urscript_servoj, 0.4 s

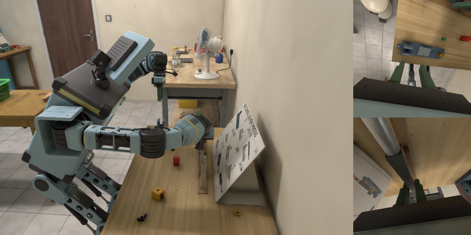R joints 122 10 -99 69 -62 49 -43, 595 97 44, 0 64 -77, -100 0 0, 16. L joints 140 71 -77 131 -60 98 -114, 355 268 209, 0 -19 -98, 0 -98 19, 39. Torso joints 324. Base. Camera 581 -1077 732, -9 90 -43, 100 9 -1
servoj([2.1261, 0.1734, -1.7202, 1.2014, -1.0787, 0.8613, -0.7446]) # right
rq_move(218) # right
servoj([2.4514, 1.2316, -1.3412, 2.2810, -1.0524, 1.7144, -1.9941]) # left
rq_move(165) # left
set_torso([0.324])
set_base([0.000, 0.000, 0.0000])

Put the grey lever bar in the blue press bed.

servoj([2.3246, 0.2926, -1.8125, 1.6352, -1.1467, 0.7079, -0.4046]) # right
rq_move(237) # right
servoj([2.4546, 1.2311, -1.3389, 2.2808, -1.0494, 1.7165, -1.9924]) # left
set_torso([0.323])
set_base([0.000, 0.000, -0.0001])
